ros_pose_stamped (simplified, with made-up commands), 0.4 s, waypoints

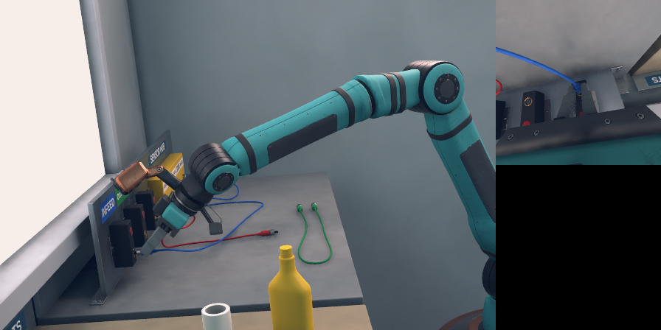R 802 582 69, 67 21 -71, -30 96 0, 13. Camera 123 1679 507, 36 -91 -22, -93 -35 -10
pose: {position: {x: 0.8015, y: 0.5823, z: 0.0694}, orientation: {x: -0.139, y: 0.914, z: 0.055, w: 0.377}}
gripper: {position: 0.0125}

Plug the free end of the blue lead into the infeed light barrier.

pose: {position: {x: 0.8183, y: 0.5878, z: 0.0703}, orientation: {x: -0.139, y: 0.914, z: 0.055, w: 0.377}}
gripper: {position: 0.0000}
